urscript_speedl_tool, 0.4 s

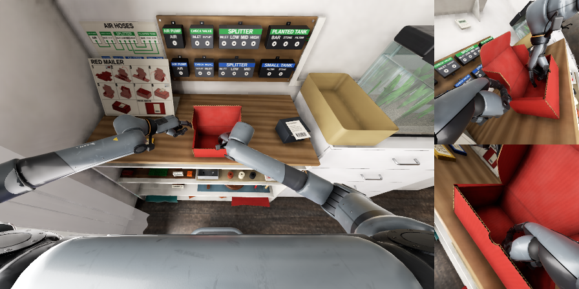R 46 603 391, 3 99 -14, -31 14 94, 0, tips 35 77 95, 30 113 120, 6 40 65, -13 38 59. L -166 514 420, 24 95 21, -69 32 -65, 0, tips 36 -77 94, 29 -108 121, 6 -40 65, -13 -38 59. Base. Head 0 55. Camera 1424, 0 82 58, 100 0 0

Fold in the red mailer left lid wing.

speedl(in_tool([0.000, 0.000, 0.000, 0.00, 0.00, 0.00]), a=5) # right
rq_move(255) # right
set_thumb([0.000, 0.000, 0.000]) # right
set_index([0.000, -0.006, 0.003]) # right
set_middle([0.000, 0.000, 0.000]) # right
set_ring([0.000, 0.000, 0.000]) # right
speedl(in_tool([0.054, -0.088, 0.028, 0.13, -0.18, -0.45]), a=5) # left
rq_move(255) # left
set_thumb([0.000, 0.000, 0.000]) # left
set_index([0.000, -0.005, 0.000]) # left
set_middle([0.000, 0.000, 0.000]) # left
set_ring([0.000, 0.000, 0.000]) # left
set_base([0.000, 0.000, 0.000])
set_head([0.00, 0.00])
